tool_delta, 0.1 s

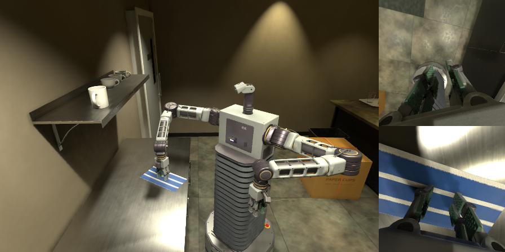R -205 924 1224, 1 100 -1, 85 -1 -53, 47. L 301 804 787, -1 100 1, -89 0 -46, 29. Camera 944, -1 41 91, 100 3 0

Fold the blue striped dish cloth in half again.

R500500502500500500500 L500500500
